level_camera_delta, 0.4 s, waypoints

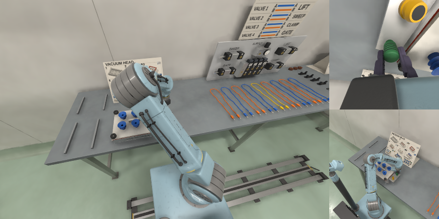R -3 553 507, 0 100 0, -73 0 -68, 28. Base. Camera 625, 0 75 66, 100 0 0

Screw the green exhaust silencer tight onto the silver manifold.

R502501497500523500490 B500500500
